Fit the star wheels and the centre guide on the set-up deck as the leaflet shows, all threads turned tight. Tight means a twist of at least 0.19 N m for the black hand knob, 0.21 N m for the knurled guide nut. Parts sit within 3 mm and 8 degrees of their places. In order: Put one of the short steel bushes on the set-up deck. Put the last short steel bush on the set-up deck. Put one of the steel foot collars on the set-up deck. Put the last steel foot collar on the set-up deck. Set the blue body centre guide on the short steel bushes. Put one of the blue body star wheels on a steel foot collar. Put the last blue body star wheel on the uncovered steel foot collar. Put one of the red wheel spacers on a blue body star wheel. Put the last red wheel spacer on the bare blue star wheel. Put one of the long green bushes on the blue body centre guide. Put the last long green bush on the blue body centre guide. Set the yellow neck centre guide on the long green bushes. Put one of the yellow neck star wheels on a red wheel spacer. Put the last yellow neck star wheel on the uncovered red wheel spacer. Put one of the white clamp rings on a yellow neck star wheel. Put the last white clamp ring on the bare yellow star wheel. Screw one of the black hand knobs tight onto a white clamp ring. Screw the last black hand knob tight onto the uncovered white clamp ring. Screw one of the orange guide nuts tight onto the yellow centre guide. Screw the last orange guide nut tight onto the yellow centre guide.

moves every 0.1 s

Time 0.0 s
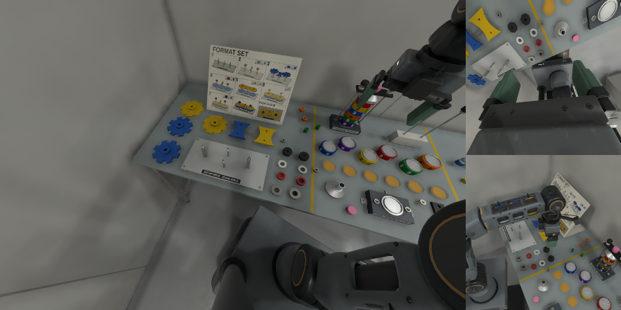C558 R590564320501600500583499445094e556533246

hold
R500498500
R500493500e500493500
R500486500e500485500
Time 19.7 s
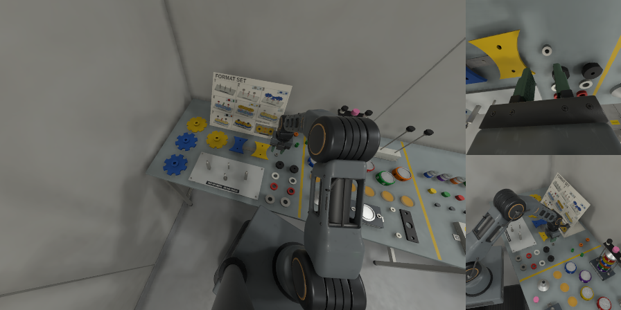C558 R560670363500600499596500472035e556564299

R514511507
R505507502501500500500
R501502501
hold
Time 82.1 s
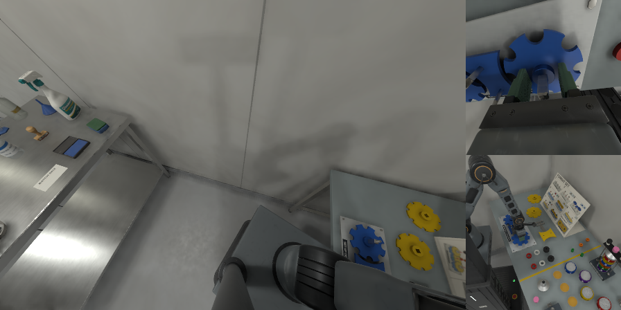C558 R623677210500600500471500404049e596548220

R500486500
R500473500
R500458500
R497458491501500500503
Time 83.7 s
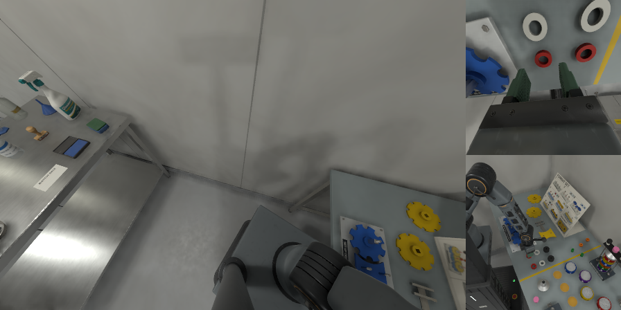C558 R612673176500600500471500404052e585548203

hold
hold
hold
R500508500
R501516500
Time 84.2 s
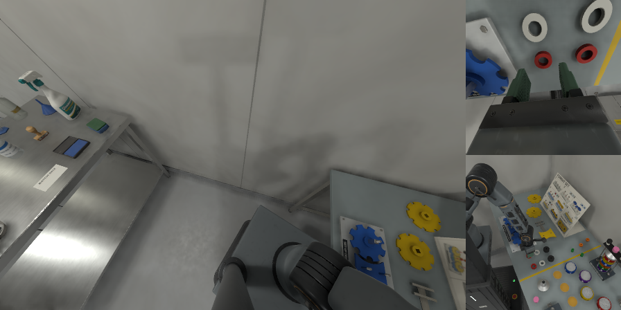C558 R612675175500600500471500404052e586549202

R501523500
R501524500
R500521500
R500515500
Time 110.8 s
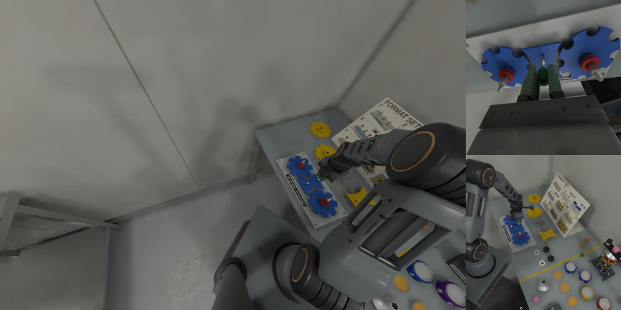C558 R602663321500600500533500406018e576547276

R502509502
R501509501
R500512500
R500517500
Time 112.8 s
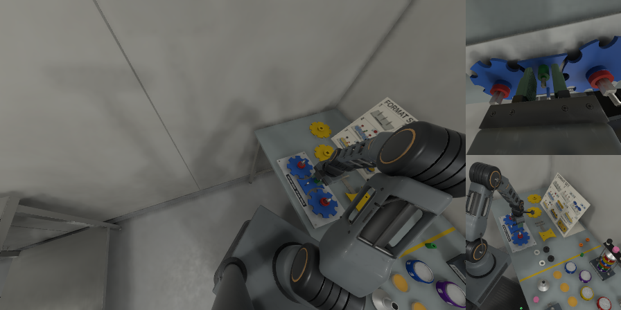C558 R603672322500600500533500406029e580553282

R511467492
R523471484500500500506
R536484476
R545496471
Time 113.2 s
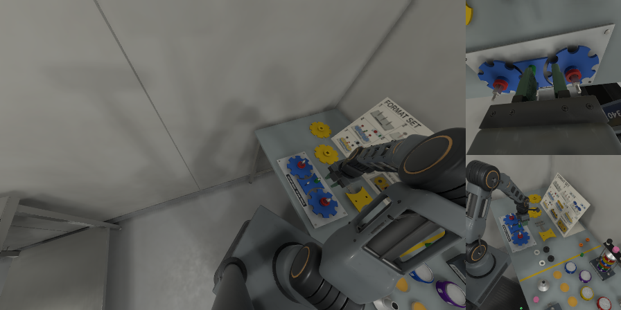C558 R614663314500600500533500406034e580548274

R548501469
R546503469
R546503470500500500500
R547503470
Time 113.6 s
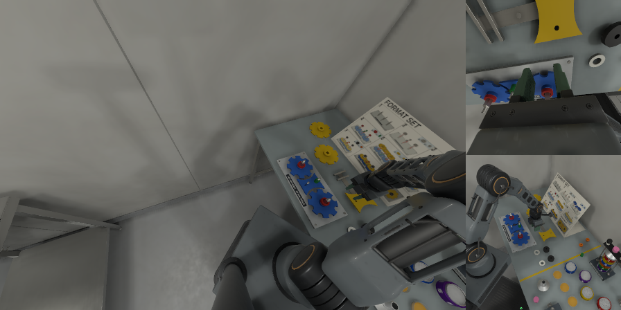C558 R633664302500600500533500405035e590550268

R547504469
R547504469
R546503469
R547503469
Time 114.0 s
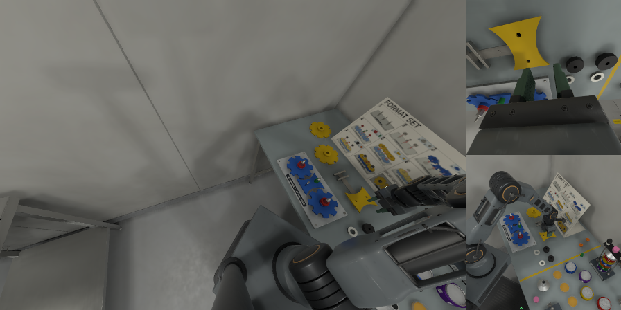C558 R650665291500600500533500405035e600554262

R546503469
R547504469
R546503469
R546503470
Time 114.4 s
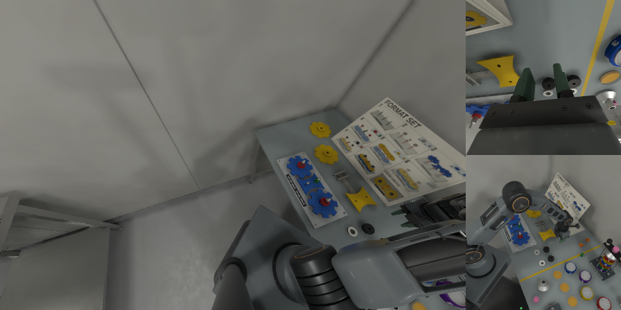C558 R672666276499600500533500405035e610562256

R546503470
R546504470
R546504469
R544505470
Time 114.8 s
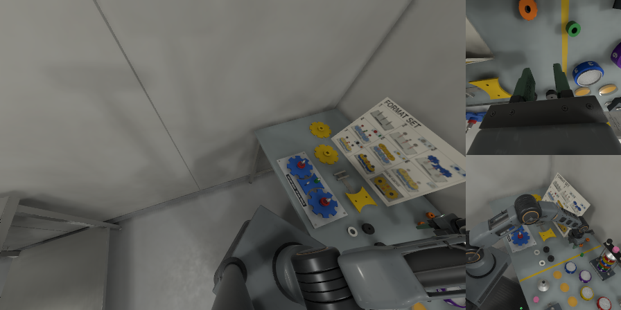C558 R691668263499600500533500405035e620573250

R541507473
R532509479
R519510488
R508508495
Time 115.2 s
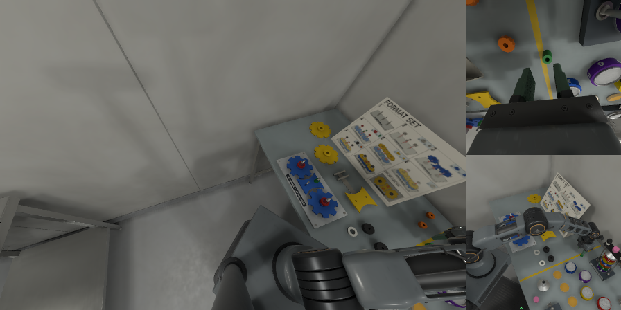C558 R703671256499600500532500405035e626587246

hold
hold
R500500500
hold
hold
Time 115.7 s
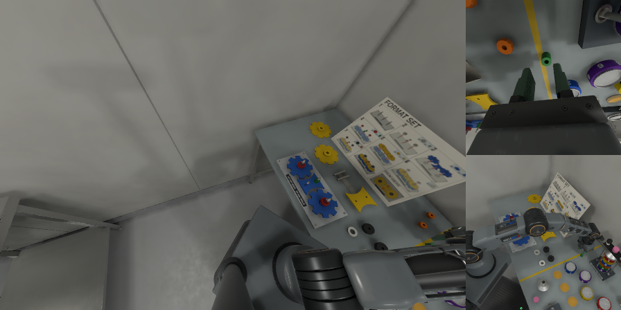C558 R703672256500600500532500405035e627588246

R502507499
R503515497
R503522497
R502523497
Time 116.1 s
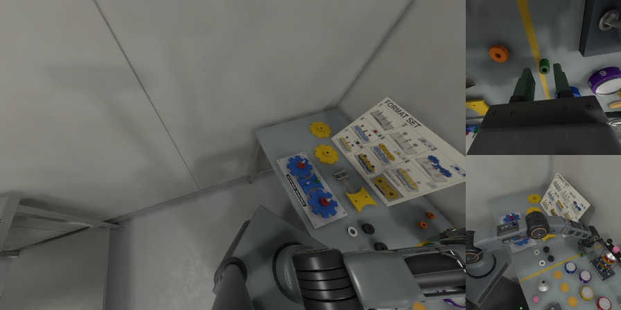C558 R704677255500600500532500405035e628592245

R501520499
R500515499
R500508500
hold
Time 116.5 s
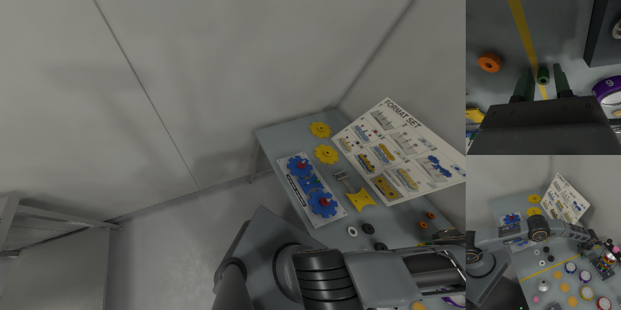C558 R704684254500600500532500405035e629597245

hold
R500500500501500500473
hold
R500500500500500500500
hold
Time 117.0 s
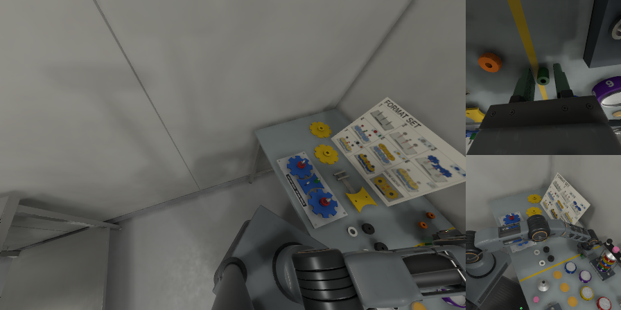C558 R704684254500600500532500405034e629597245

hold
hold
hold
hold
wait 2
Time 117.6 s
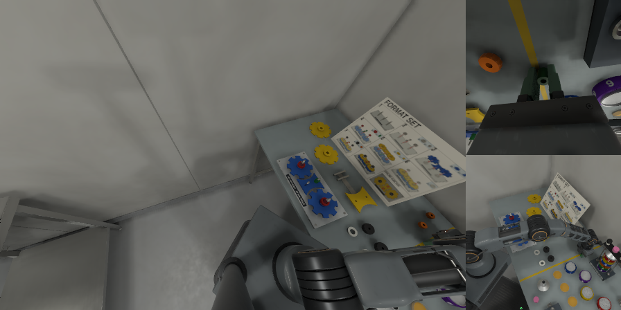C558 R704684254500600500532500405018e629597245

R500494500
R500486500
R499471501
R496460503
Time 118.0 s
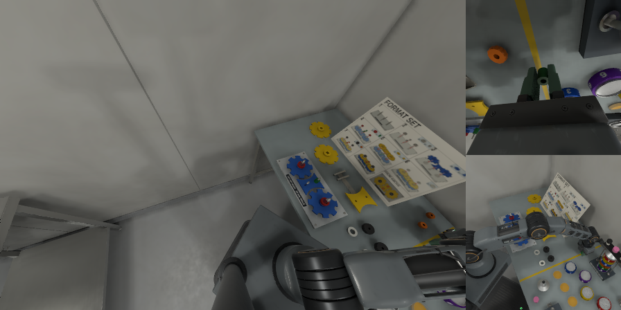C558 R704675255500600500532500405018e628593245

R481461511
R465470519
R454481525
R451489527
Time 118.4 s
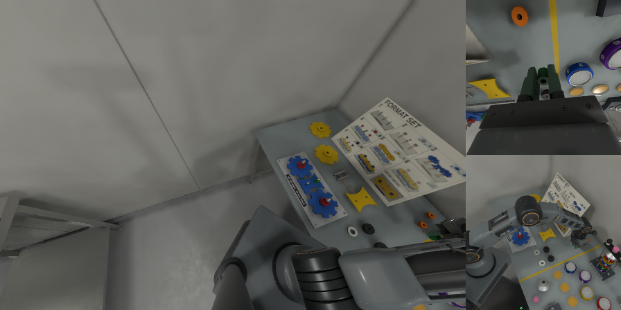C558 R689664263500600500533500405018e620573248

R450495527
R449497528
R449497528
R449497528
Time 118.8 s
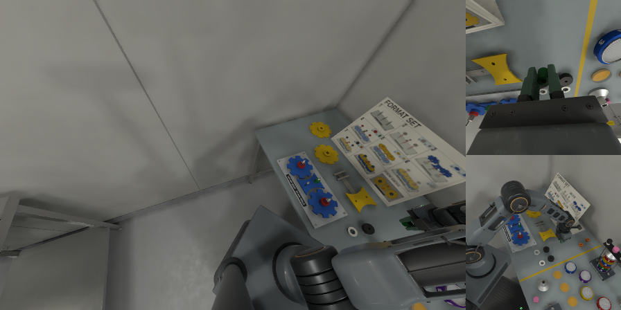C558 R668663274501600500533500405018e609559253

R450497528
R449498528
R449498528
R449497528
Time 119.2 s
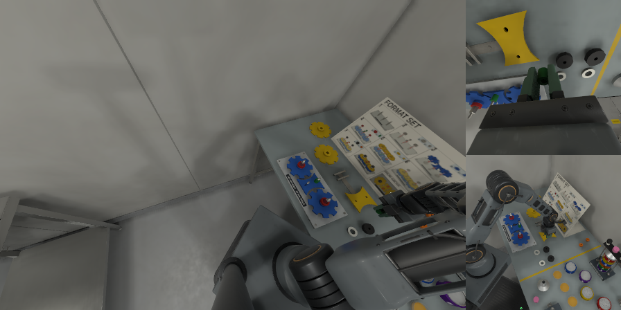C558 R649662284500600500533500405018e598551259

R450497528
R449497528
R449497528
R450497528
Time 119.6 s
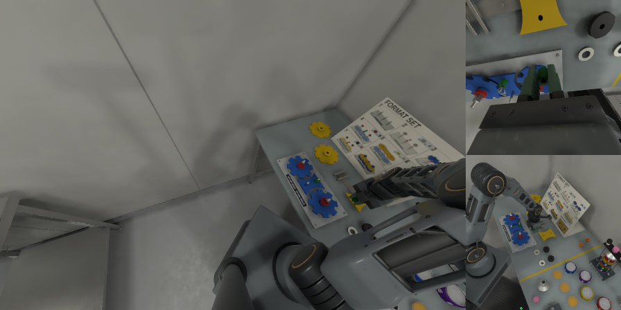C558 R626661297500600500533500405018e587546263

R450498528
R450498528
R449498528
R449498528499500501500
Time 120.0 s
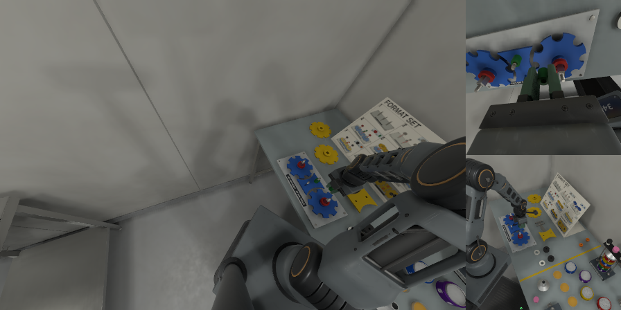C558 R604660308500600500533500405018e576543267

R452500527
R458503524
R470507517
R483508510
